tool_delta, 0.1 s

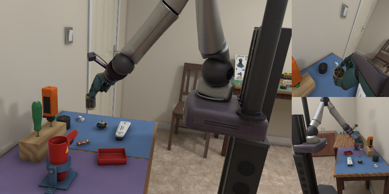R -200 282 901, -46 89 4, -22 -15 96, 21, tips 15 22 124, 16 72 125, 6 45 62, -10 43 56, -22 42 51. Base. Camera 463, 3 29 96, 100 -9 0

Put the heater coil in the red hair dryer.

R534431483508504465485t502517496i502484496m500500500r500500500l500500500 B500500500
